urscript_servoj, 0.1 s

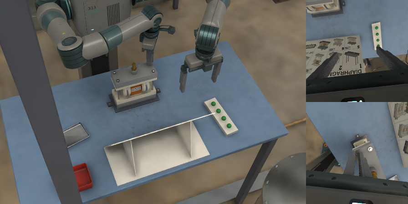R joints 107 3 -83 106 -72 93 -130, 437 104 1084, 1 0 -100, 81 -58 1, 12. L joints 122 24 -109 66 118 -98 39, 701 196 1191, 0 0 -100, 0 100 0, 128. Torso joints 672. Base. Camera 1532 -394 2420, -53 26 -81, 39 92 3
servoj([1.8736, 0.0540, -1.4489, 1.8440, -1.2577, 1.6213, -2.2766]) # right
rq_move(231) # right
servoj([2.1305, 0.4121, -1.8994, 1.1495, 2.0664, -1.7020, 0.6869]) # left
rq_move(0) # left
set_torso([0.672])
set_base([0.000, 0.000, 0.0000])

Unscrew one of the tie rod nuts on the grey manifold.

servoj([1.8698, 0.0539, -1.4465, 1.8463, -1.2515, 1.6205, -2.2816]) # right
rq_move(243) # right
servoj([2.1314, 0.4125, -1.8992, 1.1510, 2.0666, -1.7020, 0.6879]) # left
set_base([0.000, 0.000, -0.0004])
